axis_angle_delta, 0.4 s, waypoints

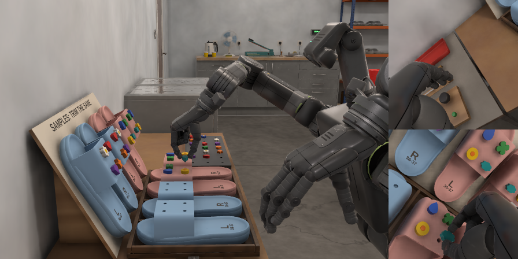R 536 -110 111, 0 0 -100, 100 0 0, 4, tips 15 33 124, 15 61 125, 7 44 64, -10 43 57, -22 41 52. L 359 420 185, 0 0 -100, -100 0 0, 96, tips 15 12 123, 21 -106 124, 4 -106 125, -13 -107 122, -28 -104 102. Base. Camera 530 909 432, -2 -97 -24, -100 2 0

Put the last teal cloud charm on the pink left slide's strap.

right position: 0.0 0.0 -0.5; rotation: -0.05 0.11 -0.99 0.6; gripper: 0.0; thumb: 0.1 0.6 -0.1; index: 0.1 -0.6 -0.2; middle: 0.0 0.0 0.0; ring: 0.0 0.0 0.0; little: 0.0 0.0 0.0
left position: 0.0 0.0 0.0; rotation: 0.23 0.89 -0.39 0.1
base: 0.0 0.0 0.0
